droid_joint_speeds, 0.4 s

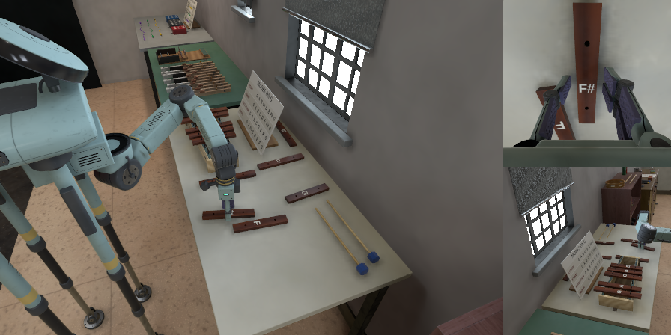R joints -34 106 84 131 74 84 110, 523 -196 26, 0 0 -100, 44 90 0, 50. Torso joints 541. Base. Camera 243 -872 819, 38 68 -63, 87 -50 -1

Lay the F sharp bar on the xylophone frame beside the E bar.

[0.01, -0.01, 0.03, 0.01, 0.03, -0.01, -0.01, 0.58, 0.000, 0.000, 0.000, 0.000]
